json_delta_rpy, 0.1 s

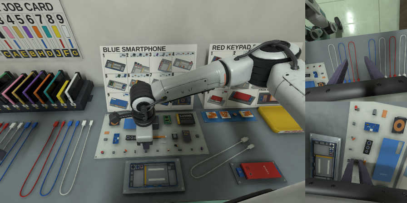R 396 -61 15, 1 -1 -100, 98 -21 1, 18. L 397 365 165, 0 0 -100, 20 98 0, 60. Base. Camera 147 -21 520, 66 -18 -73, -26 -97 0

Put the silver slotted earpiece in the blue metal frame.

{"right": {"grip": 0.12}}
